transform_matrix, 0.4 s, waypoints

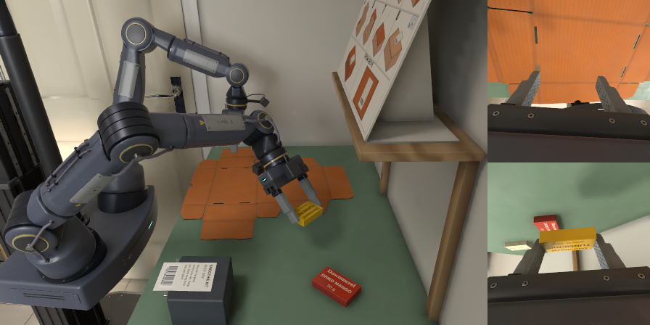R 645 -68 112, 53 -42 -74, 63 78 1, 69. L 418 277 115, -9 -17 -98, 11 -98 16, 80. Base. Camera 647 -762 603, -17 87 -46, 99 16 -7
right matrix: -0.573 0.627 0.527 0.645 0.468 0.779 -0.418 -0.068 -0.673 0.008 -0.740 0.112; gripper: 0.069
left matrix: 0.990 0.109 -0.088 0.418 0.093 -0.981 -0.169 0.277 -0.105 0.160 -0.982 0.115; gripper: 0.080
base: 0.000 0.000 0.000

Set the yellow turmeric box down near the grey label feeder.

right matrix: -0.273 0.930 0.246 0.575 0.691 0.367 -0.622 -0.155 -0.669 0.000 -0.743 0.110; gripper: 0.066
left matrix: 0.990 0.109 -0.088 0.418 0.093 -0.981 -0.169 0.277 -0.104 0.159 -0.982 0.115
